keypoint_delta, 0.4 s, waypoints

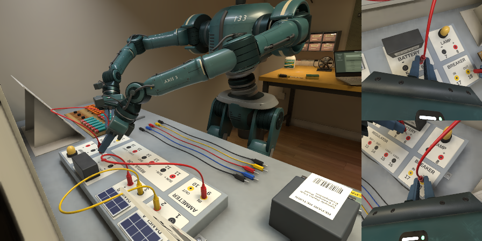R -300 316 747, 0 78 -63, -100 1 0, 12. L -266 313 569, -64 76 -10, -15 0 99, 12. Base. Camera 397, -3 39 92, 100 7 0

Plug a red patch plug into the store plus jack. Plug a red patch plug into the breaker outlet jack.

R503513501487499499511499499 L503518501497496489493497513 B500499500
